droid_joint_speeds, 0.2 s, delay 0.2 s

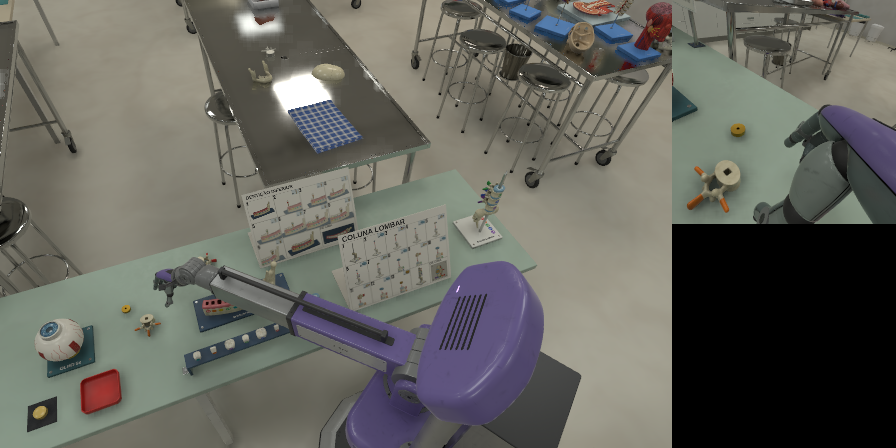R joints -10 84 245 8 -40 27, 892 194 103, 9 43 -90, 97 -23 -1, 43, tips 15 5 122, 15 90 122, 7 36 87, -9 31 78, -18 32 70. Torso joints 606. Base. Camera 3 490 1390, 36 -54 -76, -81 -58 3

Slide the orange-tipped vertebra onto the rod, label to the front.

[-0.15, -0.14, 0.078, -0.04, 0.15, 0.06, 0.53, 0.000, 0.000, 0.000, 0.000, 0.000, 0.000, 0.000, 0.000, 0.000, 0.000, 0.000, 0.000, 0.000, 0.000, 0.000, 0.000, 0.000, 0.000, 0.00]
